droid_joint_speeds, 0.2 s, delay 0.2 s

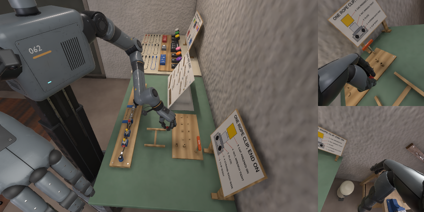R joints 26 51 8 138 55 -115 40, 477 -283 532, 0 0 -100, 100 0 0, 96, tips 17 -13 122, 29 106 123, 6 107 125, -18 107 121. L joints 3 56 -54 112 -6 -56 83, 452 231 98, 1 1 -100, -99 -16 -1, 7, tips 17 -35 123, 24 -56 125, 6 -60 124, -13 -41 61. Torso joints 863. Base. Camera 671 -299 794, -34 65 -68, 88 47 2

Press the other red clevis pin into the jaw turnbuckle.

[0.01, 0.00, 0.00, 0.01, 0.00, -0.01, 0.01, 0.00, 0.000, 0.000, 0.000, 0.000, 0.000, 0.000, 0.000, 0.000, 0.000, 0.000, 0.000, 0.000, -0.75, 0.46, 0.18, 0.31, -0.56, 0.29, 0.45, 1.00, 0.000, 0.000, 0.000, 0.000, 0.000, 0.000, 0.000, 0.000, 0.000, 0.000, 0.000, 0.000, -0.001, 0.000, 0.000, 0.00]
